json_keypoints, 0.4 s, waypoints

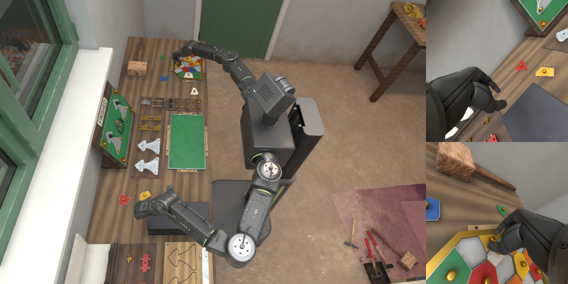R 449 -750 34, 1 0 -100, 73 -68 1, 10, tips 12 24 105, 12 55 105, 6 37 63, -8 33 55, -18 32 50. L 538 294 141, 0 0 -100, -98 18 0, 10, tips 13 -24 105, 13 -56 105, 5 -36 62, -8 -34 56, -18 -33 50. Base. Camera 406 711 1251, -11 -57 -81, -99 4 11
{"right": {"points": [447.6, -749.8, 153.8, 438.4, -740.0, 33.7, 460.1, -760.1, 34.0], "thumb": [12.5, 23.6, 104.9], "index": [12.5, 55.0, 105.4], "middle": [5.6, 36.5, 62.5], "ring": [-8.1, 33.5, 55.4], "little": [-17.6, 32.5, 50.2]}, "left": {"points": [538.7, 293.7, 261.2, 523.7, 296.6, 141.2, 553.1, 291.3, 141.1], "thumb": [13.0, -23.5, 104.6], "index": [12.7, -55.6, 105.4], "middle": [5.2, -36.4, 62.3], "ring": [-8.1, -33.5, 55.7], "little": [-18.3, -32.7, 50.3]}, "base": [0.0, 0.0, 0.000]}

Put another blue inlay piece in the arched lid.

{"right": {"points": [448.0, -749.9, 152.2, 442.2, -743.4, 32.1, 456.9, -757.1, 32.3], "thumb": [12.5, 30.6, 104.9], "index": [13.5, 50.0, 105.4], "middle": [5.6, 36.6, 62.7], "ring": [-8.1, 33.3, 55.3], "little": [-17.4, 32.5, 50.4]}, "left": {"points": [538.7, 293.6, 261.2, 523.6, 296.6, 141.3, 553.2, 291.2, 141.1], "thumb": [12.9, -23.7, 104.6], "index": [12.5, -55.4, 105.3], "middle": [5.1, -36.5, 62.5], "ring": [-8.1, -33.4, 55.7], "little": [-18.2, -32.7, 50.4]}}
